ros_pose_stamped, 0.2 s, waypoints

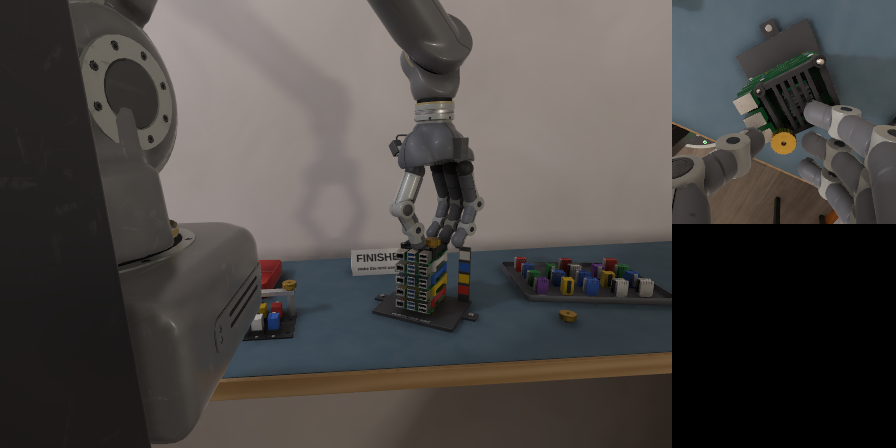R 405 -322 151, 0 0 -100, 50 -87 0, 34, tips 0 -30 176, 30 26 178, 0 27 178, -30 26 178. Base. Camera -194 -197 310, 97 5 -23, 5 -100 -4
pose: {position: {x: 0.4051, y: -0.3217, z: 0.1514}, orientation: {x: -0.966, y: -0.259, z: 0.002, w: 0.000}}
gripper: {position: 0.0339}
thumb: {thumb_x: 0.0000, thumb_y: -0.0303, thumb_z: 0.1760}
index: {index_x: 0.0303, index_y: 0.0264, index_z: 0.1780}
middle: {middle_x: 0.0000, middle_y: 0.0268, middle_z: 0.1784}
ring: {ring_x: -0.0303, ring_y: 0.0261, ring_z: 0.1778}
base: {forward: 0.0000, left: 0.0000, turn_left: 0.000}

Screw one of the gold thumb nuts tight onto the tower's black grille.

pose: {position: {x: 0.4040, y: -0.3221, z: 0.1522}, orientation: {x: -0.888, y: -0.460, z: 0.002, w: 0.000}}
gripper: {position: 0.0328}
thumb: {thumb_x: 0.0000, thumb_y: -0.0290, thumb_z: 0.1758}
index: {index_x: 0.0303, index_y: 0.0260, index_z: 0.1783}
middle: {middle_x: 0.0000, middle_y: 0.0268, middle_z: 0.1785}
base: {forward: -0.0002, left: 0.0000, turn_left: 0.000}
